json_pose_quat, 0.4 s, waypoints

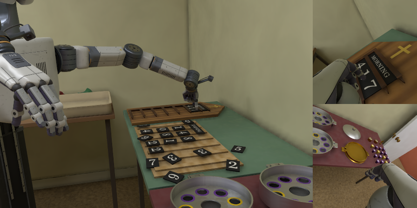R 516 -352 323, 0 0 -100, 100 0 0, 96, tips 15 -12 123, 21 106 124, 4 106 125, -13 107 122, -28 104 102. L 443 804 54, 7 19 -98, 52 -84 -13, 37, tips 15 -11 124, 15 -83 125, 6 -44 74, -10 -40 66, -21 -39 60. Base. Camera 959 -744 488, -42 87 -25, 90 43 -5
{"right": {"position": [0.516, -0.352, 0.323], "rotation": [0.000, 0.708, 0.706, 0.000], "gripper": 0.096, "thumb": [0.015, -0.012, 0.123], "index": [0.021, 0.106, 0.124], "middle": [0.004, 0.106, 0.125], "ring": [-0.013, 0.107, 0.122], "little": [-0.028, 0.104, 0.102]}, "left": {"position": [0.443, 0.804, 0.054], "rotation": [0.083, -0.958, -0.269, -0.059], "gripper": 0.037, "thumb": [0.015, -0.011, 0.124], "index": [0.015, -0.083, 0.125], "middle": [0.006, -0.044, 0.074], "ring": [-0.010, -0.040, 0.066], "little": [-0.021, -0.039, 0.060]}, "base": [0.000, 0.000, 0.000]}

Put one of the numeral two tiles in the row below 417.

{"left": {"position": [0.527, 0.657, 0.061], "rotation": [0.037, -0.998, -0.026, -0.034], "gripper": 0.038, "thumb": [0.015, -0.010, 0.124], "middle": [0.006, -0.044, 0.073], "little": [-0.021, -0.039, 0.059]}}
